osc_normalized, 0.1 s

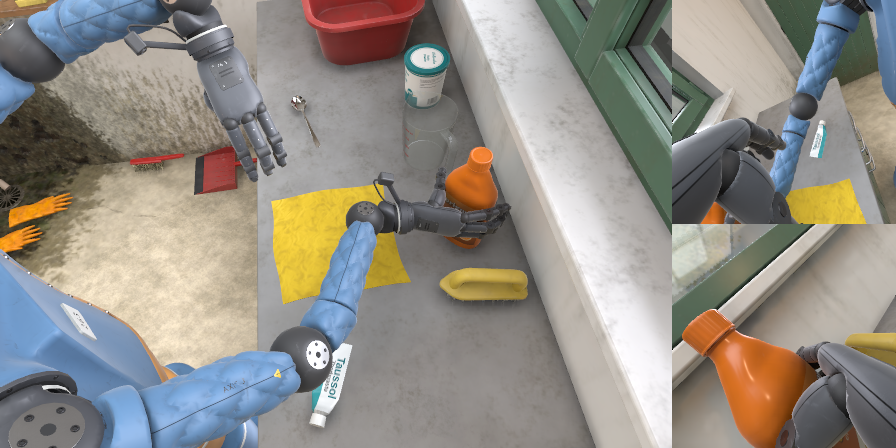R 756 -358 1039, 99 -12 -10, -12 -99 0, 96, tips 17 -28 115, 30 114 119, 6 114 121, -19 115 117. L 468 -83 1251, 0 -1 -100, 33 94 -1, 96, tips 17 13 122, 29 -106 123, 6 -107 125, -18 -107 121. Camera 212 -523 1764, 38 39 -84, 63 -77 -7

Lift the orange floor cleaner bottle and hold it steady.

[0.000, 0.000, 0.000, 0.000, 0.000, 0.000, -1.00, 0.000, 0.000, 0.000, 0.001, 0.030, -0.021, 0.000, -0.026, -0.001, 0.003, -0.024, 0.002, 0.000, 0.000, 0.000, 0.000, 0.000, -0.008, -1.00, 0.000, 0.000, 0.000, 0.000, 0.000, 0.000, 0.000, 0.000, 0.000, 0.000, 0.000, 0.000]
